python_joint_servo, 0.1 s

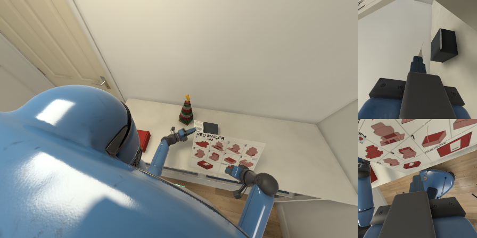R joints -10 -11 129 24 -101 8, 381 -75 216, 19 44 -88, 21 -89 -40, 0. L joints 25 -9 80 -77 55 -22, 523 229 159, 89 -46 0, 0 0 -100, 0. Torso joints 845. Base. Camera 89 44 912, 48 36 -80, 60 -80 0
right.servo_j([-0.167, -0.200, 2.258, 0.417, -1.756, 0.135])
right.gripper.move(0.000)
left.servo_j([0.442, -0.153, 1.405, -1.340, 0.958, -0.393])
left.gripper.move(0.000)
torso.move(0.845)
base.move(0.000, 0.000, 0.000)

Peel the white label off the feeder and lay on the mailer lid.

right.servo_j([-0.168, -0.199, 2.256, 0.416, -1.756, 0.135])
left.servo_j([0.512, -0.180, 1.438, -1.372, 1.022, -0.371])
